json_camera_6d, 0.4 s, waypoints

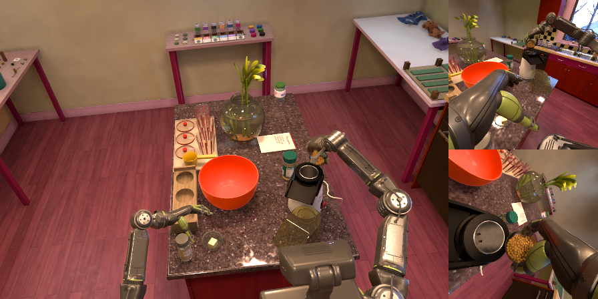R 409 31 1511, 36 54 76, -57 -52 64, 69, tips 15 7 124, 24 91 126, 6 90 126, -10 43 56, -22 42 51. L -82 283 1281, 73 63 25, -47 74 -48, 96, tips 15 12 123, 21 -106 124, 4 -106 125, -13 -107 122, -28 -104 102. Base. Camera 2267, -7 -74 -66
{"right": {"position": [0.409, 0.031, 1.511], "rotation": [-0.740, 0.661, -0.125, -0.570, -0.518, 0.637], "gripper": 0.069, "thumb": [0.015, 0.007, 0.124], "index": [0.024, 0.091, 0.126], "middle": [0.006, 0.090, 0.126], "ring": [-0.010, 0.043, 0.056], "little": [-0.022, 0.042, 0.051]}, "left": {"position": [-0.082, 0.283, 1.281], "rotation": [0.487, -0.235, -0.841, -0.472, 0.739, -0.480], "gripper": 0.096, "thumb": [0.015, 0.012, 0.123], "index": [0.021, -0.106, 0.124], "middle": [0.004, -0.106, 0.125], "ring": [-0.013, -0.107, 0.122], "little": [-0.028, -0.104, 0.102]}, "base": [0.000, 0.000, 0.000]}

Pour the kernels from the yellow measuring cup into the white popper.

{"right": {"position": [0.400, 0.029, 1.512], "rotation": [-0.572, 0.819, -0.039, -0.684, -0.450, 0.574], "gripper": 0.054, "thumb": [0.016, 0.026, 0.123], "index": [0.023, 0.081, 0.126], "middle": [0.006, 0.081, 0.125], "ring": [-0.010, 0.043, 0.056], "little": [-0.021, 0.041, 0.051]}, "left": {"position": [-0.082, 0.283, 1.281], "rotation": [0.487, -0.235, -0.841, -0.472, 0.739, -0.480], "gripper": 0.096, "thumb": [0.015, 0.012, 0.123], "index": [0.021, -0.106, 0.124], "middle": [0.004, -0.106, 0.125], "ring": [-0.013, -0.107, 0.122], "little": [-0.028, -0.104, 0.102]}, "base": [0.000, 0.000, 0.000]}
